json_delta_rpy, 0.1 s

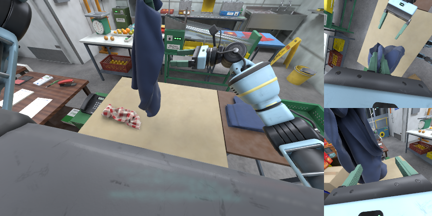R 559 58 419, 13 97 -19, 99 -13 0, 95. L 518 148 584, 40 -13 -91, -91 -19 -37, 7. Base. Camera 89 17 636, 63 14 -77, 22 -98 0

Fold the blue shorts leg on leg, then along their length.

{"right": {"position": {"x": 2.5, "y": 8.1, "z": 0.1}, "rotation": {"roll": 0.2, "pitch": -0.1, "yaw": 0.8}}, "left": {"grip": 0.04}}
